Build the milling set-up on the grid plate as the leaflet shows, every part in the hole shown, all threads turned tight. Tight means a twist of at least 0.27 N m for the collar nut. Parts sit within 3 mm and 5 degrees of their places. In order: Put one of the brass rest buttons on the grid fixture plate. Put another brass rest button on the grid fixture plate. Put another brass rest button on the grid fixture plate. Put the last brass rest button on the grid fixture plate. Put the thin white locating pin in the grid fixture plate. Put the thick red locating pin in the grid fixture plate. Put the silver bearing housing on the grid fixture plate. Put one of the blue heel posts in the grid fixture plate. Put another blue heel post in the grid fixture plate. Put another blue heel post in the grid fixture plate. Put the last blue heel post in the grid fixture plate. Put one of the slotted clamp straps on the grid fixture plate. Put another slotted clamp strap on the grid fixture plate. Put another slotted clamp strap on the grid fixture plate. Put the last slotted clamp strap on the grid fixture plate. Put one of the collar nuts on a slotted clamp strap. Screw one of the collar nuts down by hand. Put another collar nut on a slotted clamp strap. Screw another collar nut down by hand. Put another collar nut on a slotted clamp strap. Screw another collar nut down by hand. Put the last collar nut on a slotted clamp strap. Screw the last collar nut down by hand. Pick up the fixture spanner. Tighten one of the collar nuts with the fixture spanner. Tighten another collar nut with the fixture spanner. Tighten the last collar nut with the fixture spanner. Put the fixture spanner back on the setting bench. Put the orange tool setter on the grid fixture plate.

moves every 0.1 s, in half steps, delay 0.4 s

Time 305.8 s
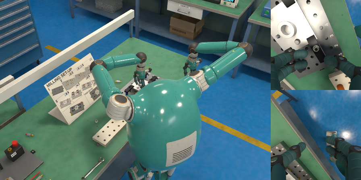C541 R589792608500600500544500410042t500470646i512528646m488529647e649712569 L506802596500600501539501408030t500524630i512477630m488477630e444733555

B500499504
B499495517
B498490534
B497486549
B497484556
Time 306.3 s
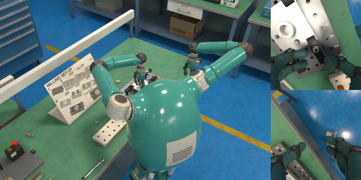C541 R589792608500600500544500410042t500470646i512528646m488529647e649712569 L506803596500600501539501408030t500524630i512477630m488477630e444734555

B497485555
B498487547
B499491532
B499496513
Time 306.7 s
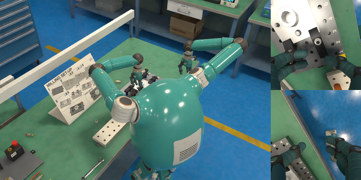C541 R581792616500600500554500416042t500470646i512528646m488529647e646712581 L500803594500600501549501413030t500524630i512477630m488477630e443734547

hold
hold
hold
hold
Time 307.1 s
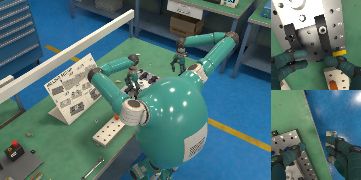C541 R571792623500600500564500423042t500470646i512528646m488529647e639712599 L494803591500600501560501420030t500524630i512477630m488477630e443734536

hold
hold
hold
L477488481501502502500
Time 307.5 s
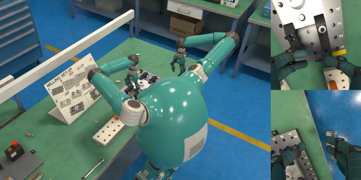C541 R572792622500600500564500423042t500470646i512528646m488529647e639712599 L494803591500600501560501420030t500524630i512477630m488477630e443734536

L452486461501506502500
L431494446503508501500
L422500435500508500500
L418500432498508501500
L418500432497508499500
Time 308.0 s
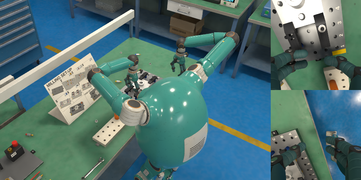C541 R572792623500600500564500423042t500470646i512528646m488529647e639712599 L492802589499600501559501419030t500524630i512477630m488477630e441733535

L421500433497508499500
L420500431498508501500
L418500432500508500500
L419502434499508498500
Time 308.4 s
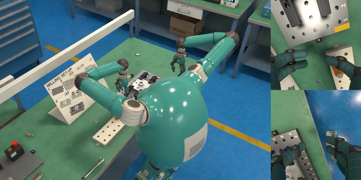C541 R572792623500600500564500423042t500470646i512528646m488529647e639712599 L475801576499600502554502416030t500524630i512477630m488477630e427731519

L419506434497508499500e476488408
L422514435498508501500e482490411
L431540443498508501500e487508427
L446564455500506500500e493522449
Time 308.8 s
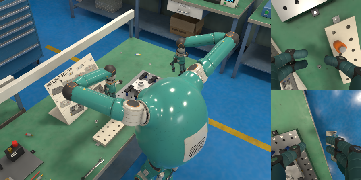C541 R572792623500600500564500423042t500470646i512528646m488529647e639712599 L457801561499600502549502413030t500524630i512477630m488477630e415730499

L467570475
L486562492
L496540498
hold
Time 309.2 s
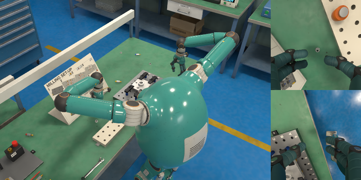C541 R572792622500600500564500423042t500470646i512528646m488529647e639712599 L440806547499600501543501410030t500524630i512477630m488477630e411729479

hold
hold
hold
hold
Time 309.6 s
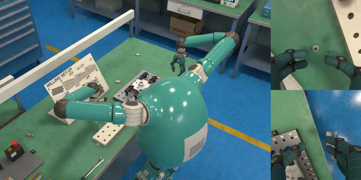C541 R572792623500600500564500423042t500470646i512528646m488529647e639712599 L436819543500600501542501409030t500524630i512477630m488477630e410735476

L500502500500484500500
L498502501500464500500
L498504501499450498500
L498506501499442498500
L499506498499440498500
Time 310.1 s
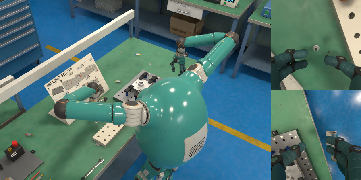C541 R572792623500600500564500423042t500470646i512528646m488529647e639712599 L436819543499600502543502410030t500524630i512477630m488477630e410735476

L497504499500440500500
L497504499500448500500
L500504500500462500500
L500502500500478500500
